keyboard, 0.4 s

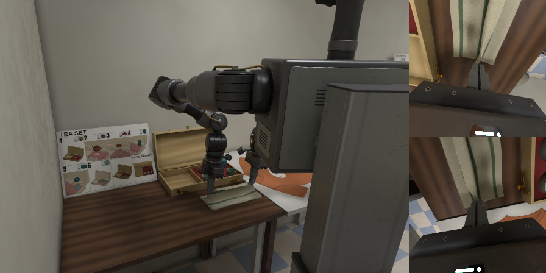R 230 546 1061, -12 99 -7, -41 1 91, 2. L 34 546 968, -8 100 -4, 42 0 -91, 2. Base. Camera 619, 1 31 95, 100 -2 0

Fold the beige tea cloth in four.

R> a14 f41 w32 x2 L> a14 f41 w31 x2
